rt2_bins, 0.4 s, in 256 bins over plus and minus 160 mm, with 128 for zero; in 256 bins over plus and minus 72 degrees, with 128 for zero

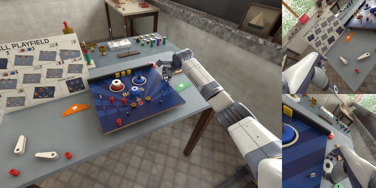R 737 -311 823, 0 0 -100, 100 -4 0, 39, tips 15 19 124, 24 74 125, 6 74 125, -10 40 59, -21 40 53. L 377 442 1006, 0 0 -100, -99 10 0, 72, tips 15 13 123, 15 -106 124, 6 -43 75, -10 -40 66, -22 -39 59. Base. Head -13 44. Camera 130 -18 1334, 70 -16 -70, -22 -98 0

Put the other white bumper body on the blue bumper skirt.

0 128 127 139 128 128 128 190 128 128 128 128 128 128 128 128 128 128 129 127 128 129 127 128 128 128 128 128 128 65 128 128 128 128 128 128 128 128 128 128 128 128 128 128 128 128 128 128 128 128
